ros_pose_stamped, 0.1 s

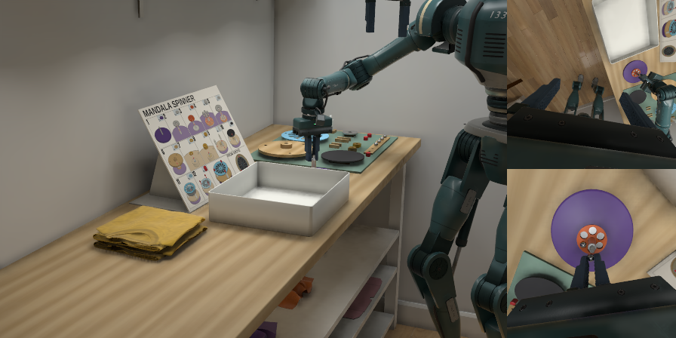R 466 -304 66, -1 -1 -100, 99 -12 -1, 12. L 507 51 478, 0 0 -100, 0 -100 0, 110. Base. Camera 1766 1499 668, -50 -82 -28, -86 52 0
right_pose: {position: {x: 0.4656, y: -0.3036, z: 0.0656}, orientation: {x: -0.749, y: -0.663, z: 0.004, w: 0.000}}
right_gripper: {position: 0.0115}
left_pose: {position: {x: 0.5066, y: 0.0511, z: 0.4780}, orientation: {x: 1.000, y: 0.000, z: 0.000, w: 0.000}}
left_gripper: {position: 0.1100}
base: {forward: 0.0000, left: 0.0000, turn_left: 0.000}

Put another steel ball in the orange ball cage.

right_pose: {position: {x: 0.4661, y: -0.3025, z: 0.0511}, orientation: {x: -0.749, y: -0.663, z: 0.004, w: 0.000}}
right_gripper: {position: 0.0000}
left_pose: {position: {x: 0.5064, y: 0.0510, z: 0.4778}, orientation: {x: 1.000, y: 0.000, z: 0.000, w: 0.000}}
base: {forward: 0.0001, left: 0.0001, turn_left: 0.000}
